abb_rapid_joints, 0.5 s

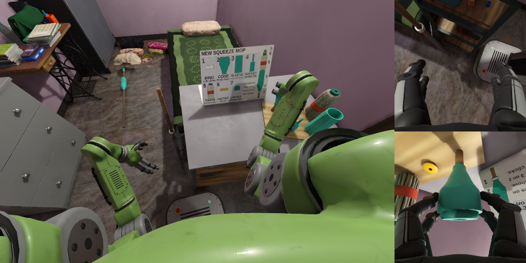R joints 41 15 22 99 141 110 57, 516 -596 953, 50 -51 -70, 71 71 -1, 72, tips 18 -45 147, 18 43 146, -18 41 146, -18 -43 146. L joints 15 -26 39 107 141 155 130, 388 172 800, 14 -39 -91, -95 -32 -1, 126, tips 18 74 147, 18 -74 147, -18 -74 147, -18 74 147. Torso joints 628. Base. Camera 98 -17 1459, 50 -12 -86, -23 -97 0
T_ROB_R: MoveAbsJ [41.2,14.9,21.9,99.1,141.3,110.4,56.8], vmax, fine, tool0;
T_ROB_R: g_MoveTo 72.3;
T_ROB_R: Set_thumb [18.5,-45.3,146.5];
T_ROB_R: Set_index [18.4,43.0,146.3];
T_ROB_R: Set_middle [-18.4,41.2,146.4];
T_ROB_R: Set_ring [-18.4,-43.4,146.3];
T_ROB_L: MoveAbsJ [15.2,-25.7,38.9,107.1,141.1,155.4,129.8], vmax, fine, tool0;
T_ROB_L: g_MoveTo 126.1;
T_ROB_L: Set_thumb [18.4,74.0,146.6];
T_ROB_L: Set_index [18.4,-74.1,146.5];
T_ROB_L: Set_middle [-18.4,-74.1,146.5];
T_ROB_L: Set_ring [-18.4,74.1,146.5];
Set_torso [627.6];
Set_base [0.0,0.0,0.0];

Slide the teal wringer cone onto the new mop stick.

T_ROB_R: MoveAbsJ [30.1,10.8,34.0,104.2,126.5,131.3,45.8], vmax, fine, tool0;
T_ROB_R: g_MoveTo 57.3;
T_ROB_R: Set_thumb [18.4,-27.7,144.6];
T_ROB_R: Set_index [18.4,16.7,142.0];
T_ROB_R: Set_middle [-18.4,15.5,141.6];
T_ROB_R: Set_ring [-18.4,-15.6,141.6];
Set_base [0.0,0.1,0.0];
